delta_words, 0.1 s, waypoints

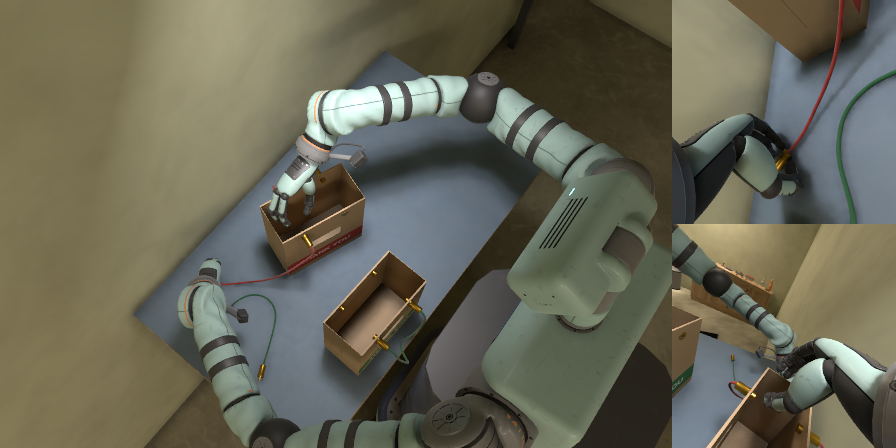R -70 1091 482, 2 92 -40, -82 -21 -54, 32, tips 13 17 105, 18 62 105, 3 62 105. L -259 1312 420, -20 98 1, -1 0 -100, 11, tips 15 -22 91, 14 -56 91, 5 -36 63. Base. Camera 1310, 0 92 39, 100 0 0

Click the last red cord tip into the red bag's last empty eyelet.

R down 1 tipaway 0 open 1t500500500i500500500m500500500 L down 2 near 2 ccw 1 close 3t500497500i500503501m500500499 B500500500
